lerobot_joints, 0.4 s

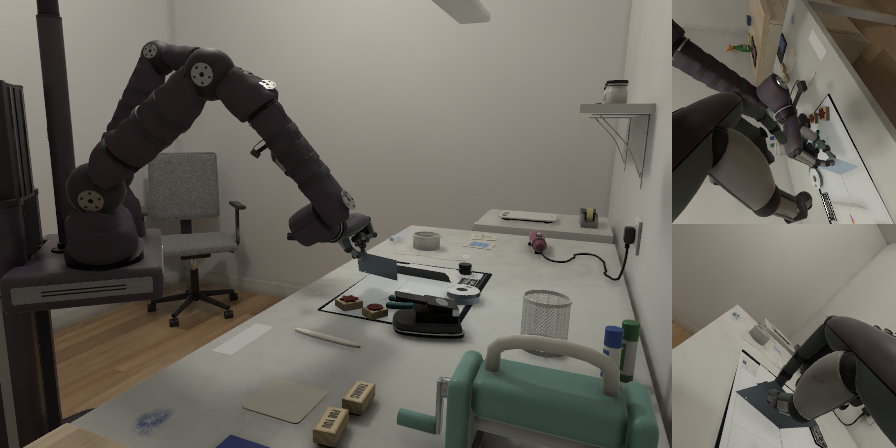R joints 8 36 -22 100 101 58 -153, 654 -238 83, 55 30 -78, 56 57 61, 0, tips 15 33 141, 15 47 142, 6 35 72, -9 34 63, -22 33 56. L joints -26 21 3 104 43 34 -141, 551 -101 252, 62 -35 -71, 49 87 0, 41, tips 15 -2 139, 15 -81 141, 7 -35 79, -9 -32 70, -22 -32 62. Torso joints 448. Camera 193 -1363 398, 32 93 -19, 94 -33 1
{"right_j1.pos": 8.1, "right_j2.pos": 36.2, "right_j3.pos": -22.2, "right_j4.pos": 100.4, "right_j5.pos": 100.5, "right_j6.pos": 57.8, "right_j7.pos": -152.7, "right_grip.pos": 0, "right_thumb_x.pos": 15.1, "right_thumb_y.pos": 33.2, "right_thumb_z.pos": 140.6, "right_index_x.pos": 14.7, "right_index_y.pos": 47.1, "right_index_z.pos": 142.5, "right_middle_x.pos": 6.5, "right_middle_y.pos": 35.3, "right_middle_z.pos": 72.3, "right_ring_x.pos": -8.9, "right_ring_y.pos": 34.3, "right_ring_z.pos": 62.5, "right_little_x.pos": -22.0, "right_little_y.pos": 33.5, "right_little_z.pos": 56.1, "left_j1.pos": -26.2, "left_j2.pos": 21.0, "left_j3.pos": 3.3, "left_j4.pos": 104.1, "left_j5.pos": 42.7, "left_j6.pos": 33.7, "left_j7.pos": -140.6, "left_grip.pos": 36, "left_thumb_x.pos": 15.2, "left_thumb_y.pos": -2.2, "left_thumb_z.pos": 139.3, "left_index_x.pos": 14.9, "left_index_y.pos": -81.4, "left_index_z.pos": 140.5, "left_middle_x.pos": 6.7, "left_middle_y.pos": -34.7, "left_middle_z.pos": 79.3, "left_ring_x.pos": -9.1, "left_ring_y.pos": -32.0, "left_ring_z.pos": 69.6, "left_little_x.pos": -22.0, "left_little_y.pos": -31.7, "left_little_z.pos": 62.4, "t1.pos": 447.7}

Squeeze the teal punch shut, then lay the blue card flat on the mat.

{"right_j1.pos": 8.7, "right_j2.pos": 36.8, "right_j3.pos": -21.9, "right_j4.pos": 100.7, "right_j5.pos": 101.1, "right_j6.pos": 58.9, "right_j7.pos": -153.7, "right_grip.pos": 0, "right_thumb_x.pos": 15.3, "right_thumb_y.pos": 41.6, "right_thumb_z.pos": 138.6, "right_index_x.pos": 16.1, "right_index_y.pos": 37.9, "right_index_z.pos": 138.5, "right_middle_x.pos": 6.3, "right_middle_y.pos": 35.3, "right_middle_z.pos": 72.4, "right_ring_x.pos": -8.8, "right_ring_y.pos": 34.1, "right_ring_z.pos": 61.9, "right_little_x.pos": -22.0, "right_little_y.pos": 33.4, "right_little_z.pos": 56.2, "left_j1.pos": -26.4, "left_j2.pos": 21.0, "left_j3.pos": 3.1, "left_j4.pos": 103.9, "left_j5.pos": 42.4, "left_j6.pos": 33.9, "left_j7.pos": -140.1, "left_grip.pos": 36, "left_thumb_x.pos": 15.1, "left_thumb_y.pos": -2.5, "left_thumb_z.pos": 139.3, "left_index_x.pos": 15.0, "left_index_y.pos": -81.4, "left_index_z.pos": 140.6, "left_middle_x.pos": 6.7, "left_middle_y.pos": -34.9, "left_middle_z.pos": 79.1, "left_ring_x.pos": -9.1, "left_ring_y.pos": -32.1, "left_ring_z.pos": 68.9, "left_little_x.pos": -22.0, "left_little_y.pos": -31.7, "left_little_z.pos": 61.9, "t1.pos": 447.7}
